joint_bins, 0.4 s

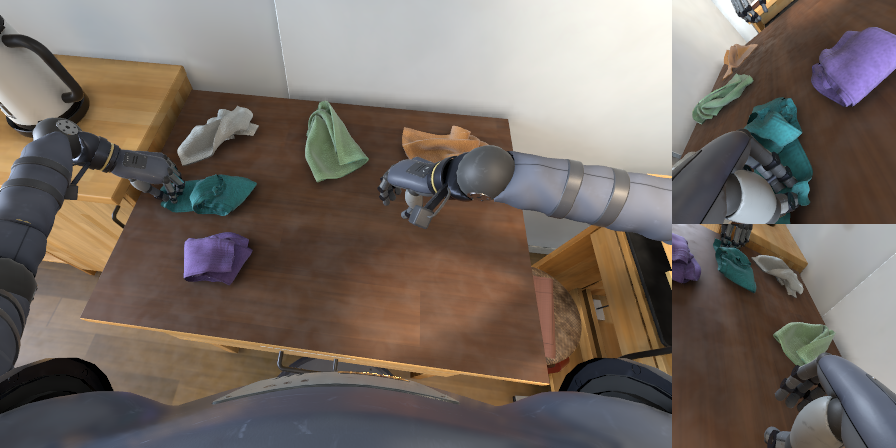R joints 58 53 -85 120 42 -49 35, 449 -121 902, 0 0 -100, 75 67 0, 30, tips 15 25 125, 21 69 126, 4 69 126, -12 70 122, -27 72 109. L joints 33 40 -21 53 84 -86 -96, 525 383 816, 0 -3 -100, -12 99 -3, 2, tips 14 -37 125, 21 -54 126, 4 -55 126, -13 -52 122, -28 -56 109. Torso joints 764. Base. Head 0 62. Camera 114 -1 1456, 47 0 -88, 0 -100 0

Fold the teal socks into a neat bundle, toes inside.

128 128 128 128 128 128 128 79 128 128 128 128 128 128 128 128 128 128 128 128 128 128 128 127 128 128 131 128 129 131 0 128 127 127 128 130 127 128 130 128 128 129 128 128 133 128 128 128 128 128 128 128
